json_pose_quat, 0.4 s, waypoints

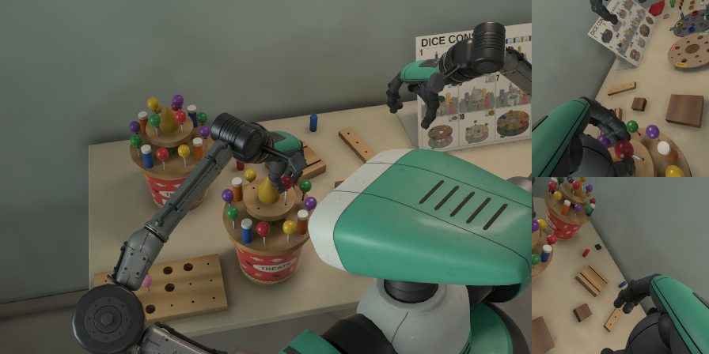R 339 -301 358, -1 -1 -100, 100 1 -1, 53, tips 15 13 124, 24 80 125, 7 81 125, -10 40 66, -21 39 59. L 414 -50 288, -4 -4 -100, -24 97 -3, 17, tips 15 -30 124, 24 -62 125, 7 -63 125, -10 -43 56, -22 -42 51. Base. Camera -137 486 1126, 51 -45 -73, -66 -75 0
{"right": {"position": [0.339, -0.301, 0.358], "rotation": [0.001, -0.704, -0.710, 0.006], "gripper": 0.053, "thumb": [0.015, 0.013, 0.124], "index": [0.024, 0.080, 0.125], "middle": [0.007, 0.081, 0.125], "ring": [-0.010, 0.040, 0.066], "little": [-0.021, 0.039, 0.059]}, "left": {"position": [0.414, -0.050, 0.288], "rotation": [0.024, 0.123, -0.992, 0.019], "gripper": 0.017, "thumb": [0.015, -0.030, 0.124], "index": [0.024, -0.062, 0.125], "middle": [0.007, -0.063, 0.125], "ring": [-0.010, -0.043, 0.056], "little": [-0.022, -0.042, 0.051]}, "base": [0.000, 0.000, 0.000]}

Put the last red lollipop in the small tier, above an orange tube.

{"right": {"thumb": [0.015, 0.012, 0.124], "middle": [0.007, 0.081, 0.126]}, "left": {"position": [0.416, -0.052, 0.279], "rotation": [0.029, 0.122, -0.992, 0.023], "gripper": 0.003, "thumb": [0.015, -0.042, 0.120], "index": [0.023, -0.056, 0.123], "middle": [0.006, -0.057, 0.122]}}
